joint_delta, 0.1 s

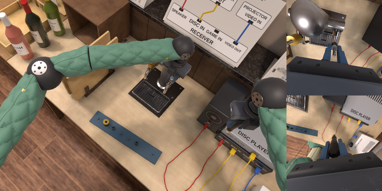R joints -35 106 64 107 111 -111 -156, 603 -536 392, 0 0 -100, 17 -99 0, 26. L joints 103 -7 -92 58 -78 93 -139, 839 -308 204, 0 0 -100, -42 -91 0, 18. Torso joints 572. Base. Camera 269 -274 1073, 45 7 -89, 27 -96 6

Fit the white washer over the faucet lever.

R500500500500500500500474 L500499500499500500500495 B500500500
